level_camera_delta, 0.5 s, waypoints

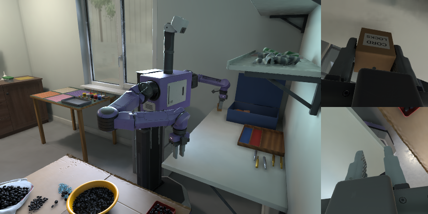R 103 559 865, 0 100 -1, -87 0 -50, 30. L 552 570 1677, -9 100 2, -21 0 -98, 54. Base. Camera 651, 1 33 94, 100 -2 0

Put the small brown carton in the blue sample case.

R500500500 L509419481500491500498 B500500500
